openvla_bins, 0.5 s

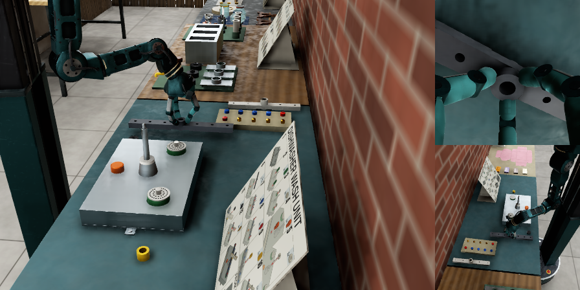R -122 -86 1478, 0 87 49, -99 -5 9, 27, tips 0 -22 152, 18 11 152, -19 11 152. Base. Camera 1504, 0 -87 -49

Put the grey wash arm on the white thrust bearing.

128 106 115 128 128 128 20 128 128 128 128 128 128 128 128 128 128 128 128
